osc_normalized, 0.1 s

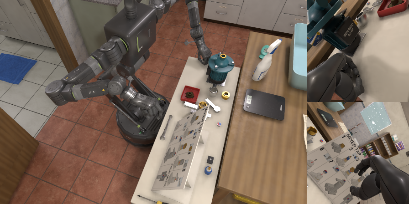R 385 -391 1073, 43 -20 -88, 85 41 32, 35, tips 15 22 125, 24 72 126, 6 72 125, -10 40 66, -21 39 60. L 353 295 797, 5 -2 -100, -91 41 -5, 2, tips 18 -34 106, 19 -58 108, 6 -43 70, -10 -40 62, -21 -40 56. Base. Camera 708 -831 1976, -33 46 -82, 85 53 -4

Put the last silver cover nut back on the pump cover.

[0.000, 0.000, 0.000, 0.000, 0.000, 0.000, 0.26, 0.000, 0.000, 0.000, 0.000, 0.000, 0.000, 0.000, 0.000, 0.000, 0.000, 0.000, 0.000, 0.000, 0.000, 0.000, 0.001, -0.002, 0.025, 0.000, 0.000, 0.000, 1.00, 0.000, 0.000, 0.000, 0.000, 0.000, 0.000, 0.000, 0.000, -0.006, 0.000, 0.000, -0.008, 0.000, 0.000, 0.000, 0.000, 0.000, 0.000]
